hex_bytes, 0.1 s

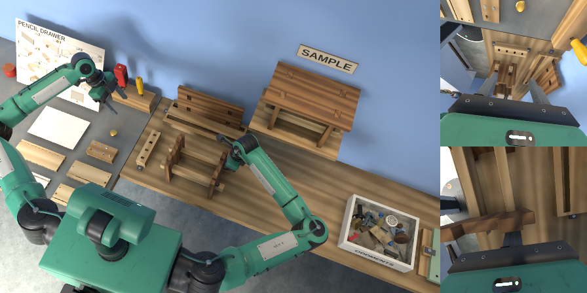R 159 1422 684, -21 97 9, 36 -1 93, 0. L -275 1271 851, 49 85 -18, 36 -1 93, 70. Base. Camera 1541, 8 88 47, 100 -9 0

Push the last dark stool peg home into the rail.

80E803769800800800FFF79D8788658008008005DB800800800
